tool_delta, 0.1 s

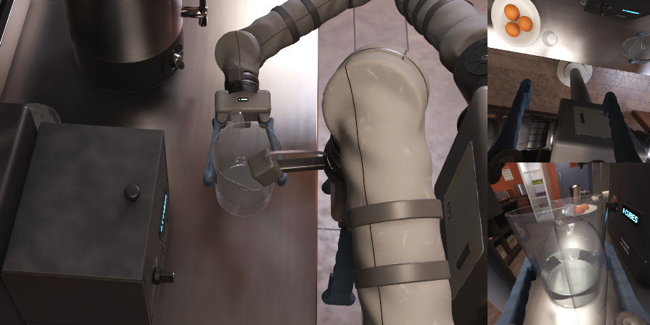R 37 1120 734, 4 20 -98, -100 -1 -4, 112. L 129 755 415, 0 100 0, 6 0 100, 124. Camera 2123, 3 83 56, 100 -3 0

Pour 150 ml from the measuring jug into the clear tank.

R504528446476488504491 L500500500500500500500
